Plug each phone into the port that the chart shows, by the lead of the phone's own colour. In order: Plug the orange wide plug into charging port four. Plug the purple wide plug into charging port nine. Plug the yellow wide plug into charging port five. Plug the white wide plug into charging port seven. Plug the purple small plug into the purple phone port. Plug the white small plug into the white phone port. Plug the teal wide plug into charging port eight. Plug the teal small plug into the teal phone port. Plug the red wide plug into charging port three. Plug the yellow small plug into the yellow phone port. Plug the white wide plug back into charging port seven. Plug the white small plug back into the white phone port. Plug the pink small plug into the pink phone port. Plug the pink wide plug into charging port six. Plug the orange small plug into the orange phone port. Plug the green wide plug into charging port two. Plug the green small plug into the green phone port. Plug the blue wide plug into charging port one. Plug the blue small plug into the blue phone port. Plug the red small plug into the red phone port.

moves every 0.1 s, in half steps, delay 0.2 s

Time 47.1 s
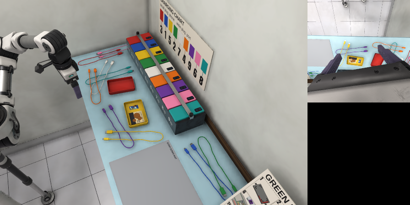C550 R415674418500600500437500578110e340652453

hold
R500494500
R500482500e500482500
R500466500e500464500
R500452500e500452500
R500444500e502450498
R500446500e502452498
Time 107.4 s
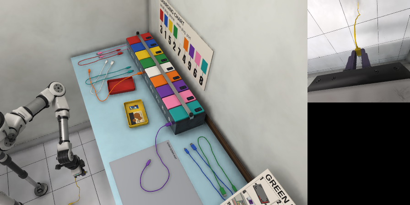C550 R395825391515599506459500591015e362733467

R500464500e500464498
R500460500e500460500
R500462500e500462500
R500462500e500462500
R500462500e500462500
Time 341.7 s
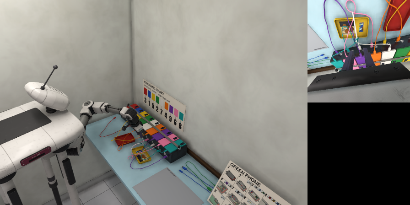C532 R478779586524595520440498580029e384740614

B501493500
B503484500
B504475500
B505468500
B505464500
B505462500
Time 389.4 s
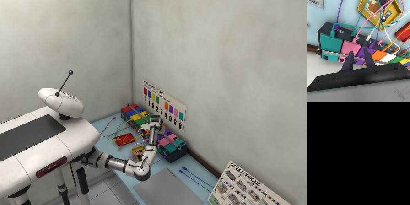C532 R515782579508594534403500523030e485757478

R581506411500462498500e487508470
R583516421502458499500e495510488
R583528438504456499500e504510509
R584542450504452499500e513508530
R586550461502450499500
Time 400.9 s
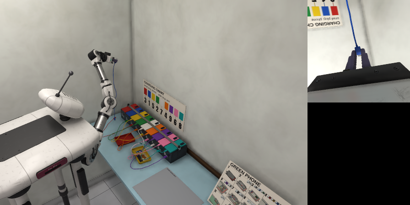C532 R426674685552545573418500558015e426711584

hold
hold
hold
hold
hold
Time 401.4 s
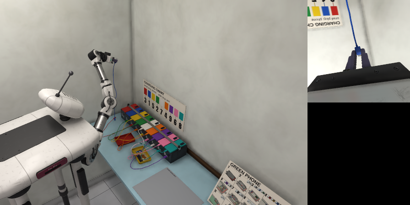C532 R426674685552545573418500558015e426711584

hold
hold
hold
hold
hold
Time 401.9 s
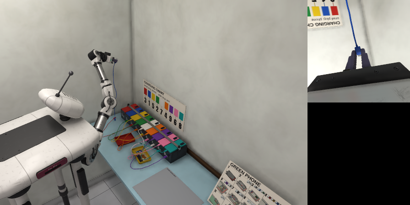C532 R426674685552545573418500558015e426711584

hold
hold
hold
hold
hold
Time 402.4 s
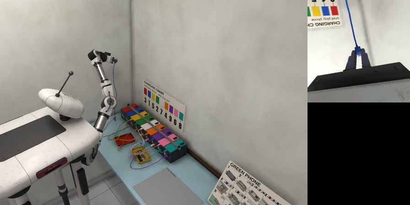C532 R426674685552545573418500558015e426711584

hold
hold
hold
hold
hold
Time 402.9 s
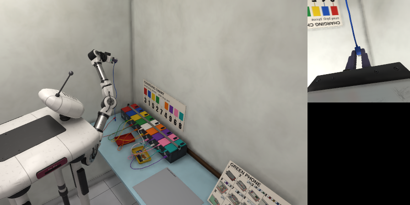C532 R426674685552545573418500558015e426711584

hold
hold
hold
hold
hold
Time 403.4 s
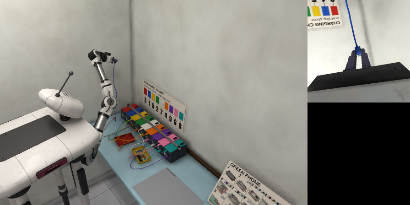C532 R426674685552545573418500558015e426711584

hold
hold
hold
hold
hold
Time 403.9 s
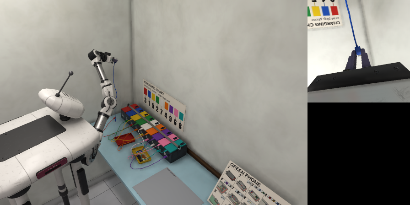C532 R426674685552545573418500558015e426711584

R497520495500502502500
R492538492497504503500
R484556488497504503500
R474564481495504505500e525534506
R458578469494502507500e532542506
R446586460492500506500
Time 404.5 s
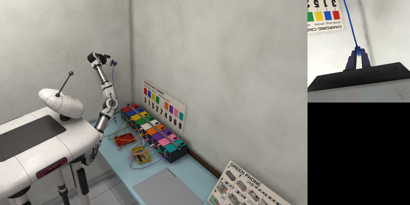C532 R425681683552547571420499560015e430715585

R437596456490498506500
R435598455490498508500e516554512
R433598455490498508500e520532501
R433598455490498508500e528500486
R438604458487498509500e528482480
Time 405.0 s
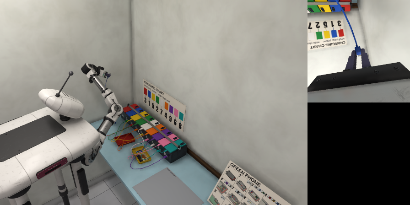C532 R411703673550553568420499559015e436728588

R447610464487500511500e524476479
R460620478485502511500e519482482
R476624490485504513500e513490489
R491626502485506513500e510518500
R503626513485506513500e509528504
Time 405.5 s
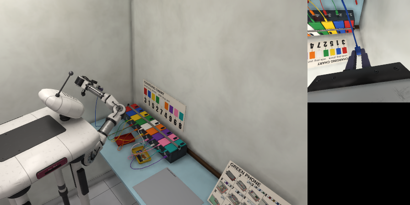C532 R397730664546562563420499560015e443726584

R508626518484506515500e506534508
R513622522484508515500e506544510
R521614524485510513500e503556513
R526608527487510511500e504554509
R536596529489510512500
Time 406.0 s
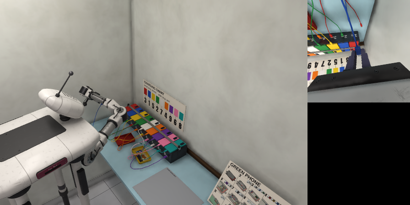C532 R398762668542575551424498565015e445733585

R542586531489512512500
R548580532489512512500
R549578535489512510500
R553576536491512510500e497538503
R551576537491512510500e491542504
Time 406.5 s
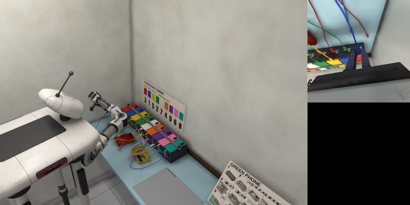C532 R407787675538584538431499572015e445747587

R551574535493512511500e488546505
R549572535493510511500
R546554532496508507500
R540540528497506503500
R535524527
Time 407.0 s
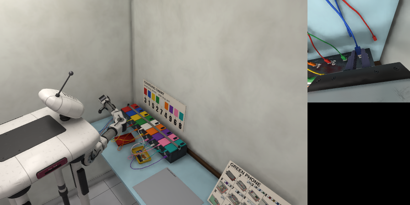C532 R422808686532591526440499580015e441759589

R529516524
R519508515
hold
hold
hold
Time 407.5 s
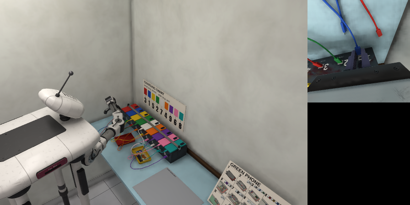C532 R429813691532592525441499581015e438761590

hold
hold
hold
hold
hold
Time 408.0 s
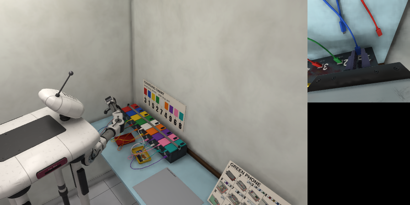C532 R429813691532591525441499581015e438761590

hold
hold
hold
hold
hold
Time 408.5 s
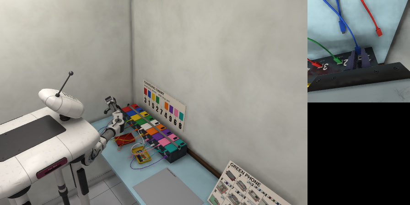C532 R429813691532591525441499581015e438761590

hold
hold
hold
hold
hold
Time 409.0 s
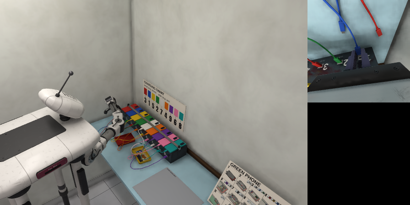C532 R429813691532591525441499581015e438761590

hold
hold
hold
R503500503494500509500
R505498505488500516500
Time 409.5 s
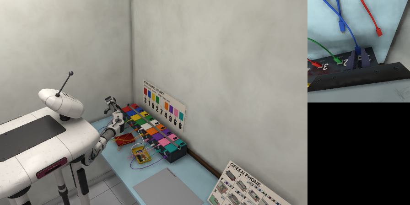C532 R429813691532591525441499581015e438761590

R507496506485500519500
R506496508486498517500
R509498506
R507498506497500503500
R509498506
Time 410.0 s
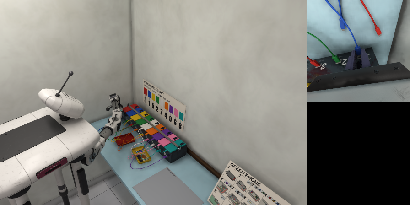C532 R430813692519597515441499581015e431760593

R511498507
R512500509
R516500512500500498500
R519500513
R519500513
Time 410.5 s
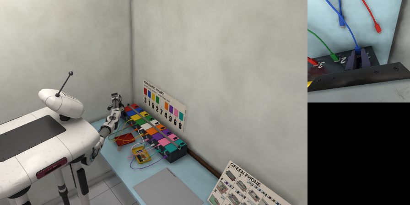C532 R432813694518597514441499581015e426758595

R516500510
R512500509
R507500506
R502500500
R502500500
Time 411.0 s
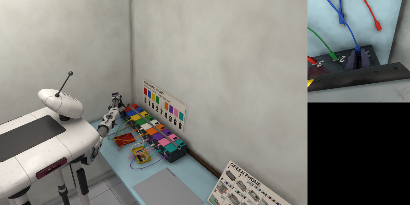C532 R432813694518598513441500581015e421757596

hold
hold
R502500500500500500514
R502500500500500500512
hold
hold
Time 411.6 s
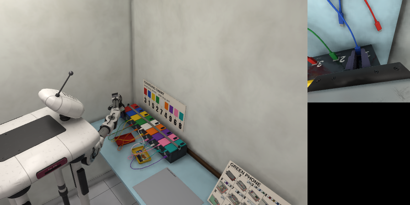C532 R433813694518597514441499581016e424758596

R498492501
R493480496
R488470483502506499497
R483470461503514495500e572496474
R479480441506522491500e584500469
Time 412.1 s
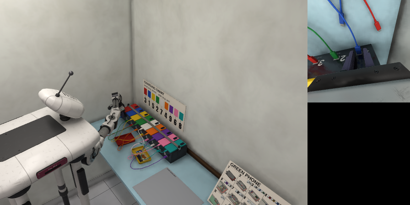C532 R432811694519597514441499581027e426757595

R474494428507528487500e576502465
R471510425505530487500e555516470
R467524432504526491500e536522478
R468530447501520494500e520522484
R474528461501514496500e510518492
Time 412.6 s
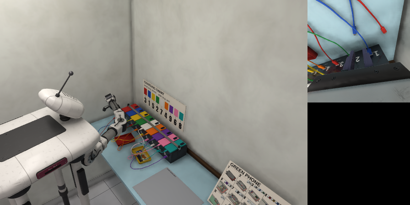C532 R427807680530594515457499590024e444758588

R483520475499508498500e503512497
R492510490
hold
hold
hold
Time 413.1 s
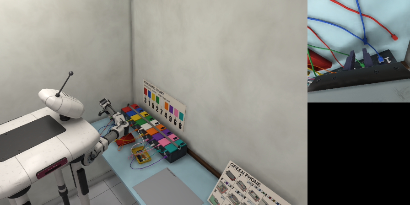C532 R421813671535593513467500595024e447762586

hold
R500514500500500500503
R501528502
R500536510500502498500
R496532517500502498496
R488522526
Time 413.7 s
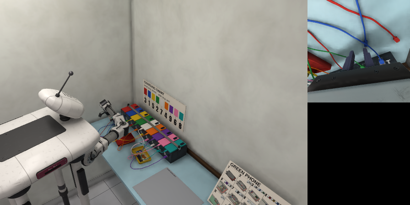C532 R422816671535593512468500595027e446764586

R487512530
R489510522500498500506
R495516511
hold
hold
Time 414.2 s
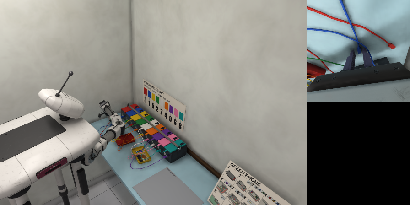C532 R419821677536593512468500595023e439766589

R498500500
R498502500502500500477
R500502500
hold
hold
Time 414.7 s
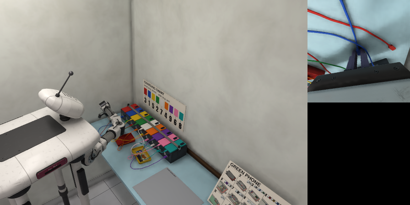C532 R419822677536593513468499595011e439767589

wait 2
R519492498498498500500
R535482498498494500500e523484491
R546462499500490500500e537472482
R541446500502484500500
R537426499500480502500
R534418496500476502500
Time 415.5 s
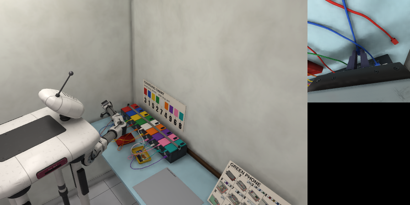C532 R425819677535593514464500593011e443764587

R544420490500472500500
R554434488500472498500e549464467
R552458498500480500500
R541482510
R524496510500498500500
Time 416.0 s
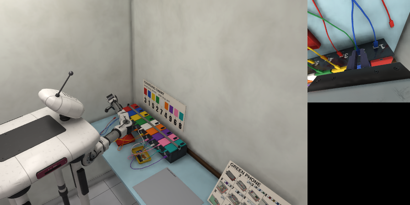C532 R436800675531593521444499583011e455755581

hold
R502500500
hold
hold
hold
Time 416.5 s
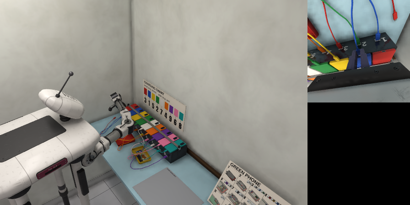C532 R441797677530593523441499581011e456754579

R502502500
R505502503
R509502506498498500500
R509500506
R511500507500500498500
R514500510
R516500512
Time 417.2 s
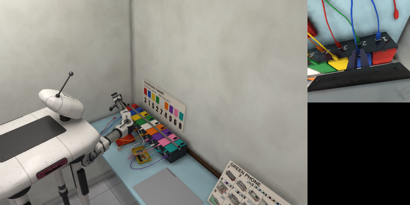C532 R443798678530593522440500580011e455754580

R518500512
hold
hold
R505500505
R500500500
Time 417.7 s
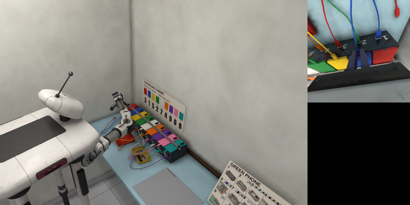C532 R444798678529593521441501580011e454754581

hold
hold
R500500500500500500514
R500500500500500500512
hold
hold
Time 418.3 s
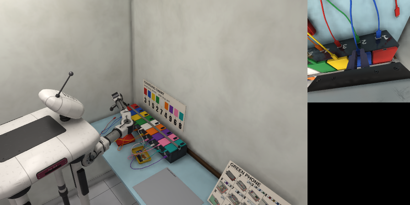C532 R444798678530593522441500580011e455754580

R500496500
R495484497
R485470494500498500500
R462466503502490499500e492478506
R442470517505480495505e485478511
